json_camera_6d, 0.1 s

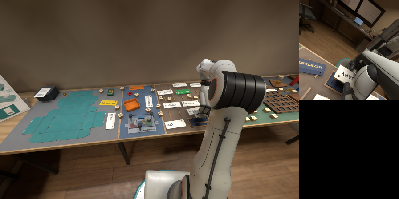R 375 91 732, 4 72 69, 11 68 -72, 30, tips 23 32 157, 24 102 158, 9 64 89, -14 61 79, -32 59 72. Base. Camera 1433, 0 -72 -69
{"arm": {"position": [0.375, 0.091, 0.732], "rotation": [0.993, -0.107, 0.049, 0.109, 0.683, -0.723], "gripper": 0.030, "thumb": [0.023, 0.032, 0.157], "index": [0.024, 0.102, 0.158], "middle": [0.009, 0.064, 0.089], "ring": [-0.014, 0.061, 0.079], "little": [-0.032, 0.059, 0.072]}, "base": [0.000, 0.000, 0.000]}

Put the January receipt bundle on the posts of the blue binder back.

{"arm": {"position": [0.375, 0.093, 0.735], "rotation": [0.993, -0.107, 0.049, 0.109, 0.683, -0.722], "gripper": 0.015, "thumb": [0.023, 0.041, 0.154], "index": [0.025, 0.094, 0.155], "middle": [0.009, 0.064, 0.089], "ring": [-0.015, 0.062, 0.079], "little": [-0.031, 0.059, 0.072]}, "base": [0.000, 0.000, 0.000]}
